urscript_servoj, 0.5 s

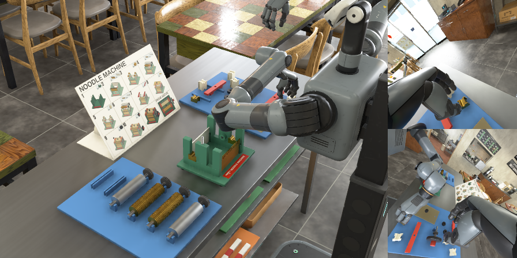R joints 110 110 -92 106 140 -80 -51, 468 -359 345, -1 0 -100, 33 94 -1, 32, tips 16 23 124, 26 71 125, 6 71 125, -15 71 121. L joints 66 8 -65 99 77 -67 -17, 345 -255 112, -1 1 -100, 38 92 0, 33, tips 17 -22 123, 26 -71 125, 6 -72 124, -15 -72 121. Torso joints 641. Base. Camera -341 1331 1172, 47 -66 -59, -81 -58 0
servoj([1.9233, 1.9142, -1.6030, 1.8436, 2.4457, -1.3975, -0.8960]) # right
rq_move(171) # right
set_thumb([0.016, 0.023, 0.124]) # right
set_index([0.026, 0.071, 0.125]) # right
set_middle([0.006, 0.071, 0.125]) # right
set_ring([-0.015, 0.071, 0.121]) # right
servoj([1.1517, 0.1378, -1.1420, 1.7227, 1.3412, -1.1778, -0.2991]) # left
rq_move(167) # left
set_thumb([0.017, -0.022, 0.123]) # left
set_index([0.026, -0.071, 0.125]) # left
set_middle([0.006, -0.072, 0.124]) # left
set_ring([-0.015, -0.072, 0.121]) # left
set_torso([0.641])
set_base([0.000, 0.000, 0.0000])

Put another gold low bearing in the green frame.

servoj([1.9228, 1.9149, -1.6035, 1.8425, 2.4472, -1.3976, -0.8979]) # right
rq_move(169) # right
servoj([1.1222, 0.0877, -1.1985, 1.6450, 1.3011, -1.1160, -0.3465]) # left
set_base([0.000, 0.000, 0.0004])
